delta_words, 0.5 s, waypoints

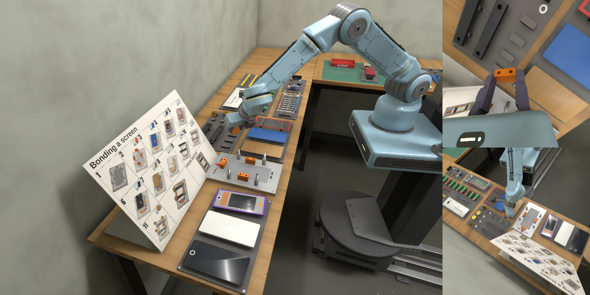R 56 535 844, -27 87 41, 90 8 43, 35. Base. Camera 619, -2 60 80, 100 3 0

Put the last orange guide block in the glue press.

R right 57 up 1 near 92 tipaway 20 ccw 21 tipleft 13 close 8 B500500500
